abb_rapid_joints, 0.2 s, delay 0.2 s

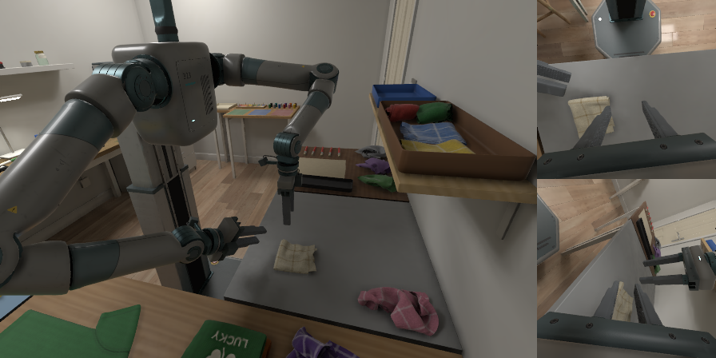R joints -2 68 -55 128 -138 5 -77, 355 -172 847, 42 78 -46, 53 20 82, 35. L joints 85 5 -118 111 -106 66 -67, 426 -45 849, 0 0 -100, -6 100 0, 70. Torso joints 793. Camera 591 -769 1377, -27 85 -46, 96 28 -5
T_ROB_R: MoveAbsJ [-1.8,68.0,-54.7,127.6,-138.0,4.6,-76.9], vmax, fine, tool0;
T_ROB_R: g_MoveTo 35.0;
T_ROB_L: MoveAbsJ [85.1,5.5,-117.9,110.6,-105.6,65.7,-66.9], vmax, fine, tool0;
T_ROB_L: g_MoveTo 70.3;
Set_torso [792.6];

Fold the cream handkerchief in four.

T_ROB_R: MoveAbsJ [-26.9,58.2,-34.3,125.7,-147.8,-0.7,-82.5], vmax, fine, tool0;
T_ROB_L: MoveAbsJ [83.8,0.9,-117.9,105.2,-104.6,65.1,-67.4], vmax, fine, tool0;
